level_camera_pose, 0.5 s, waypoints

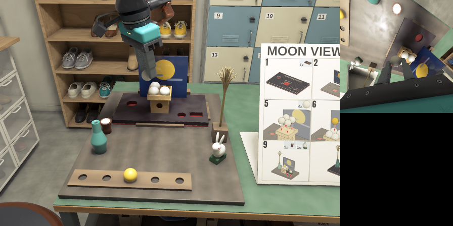R -54 259 617, 16 98 11, -58 1 81, 28. Camera 433, 0 53 85, 100 0 0
R487565404516598511442501581028

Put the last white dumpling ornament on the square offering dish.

R498577423512599512433500574022
